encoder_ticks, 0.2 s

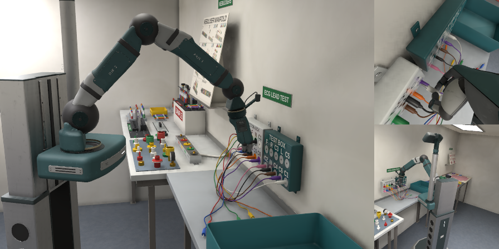R joints -26 32 98 39 103, 568 276 184, 1 66 -76, 29 -72 -63, 0, tips 17 35 106, 19 56 108, 7 45 63. Torso joints 673. Base. Camera 652 -1091 575, -21 95 -22, 98 22 0
1757,2408,3158,2492,3218,0,17,35,106,19,56,108,7,45,63,673,0,0,2048

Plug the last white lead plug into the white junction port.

1757,2418,3141,2499,3218,0,18,42,103,20,49,104,7,45,63,673,0,0,2048
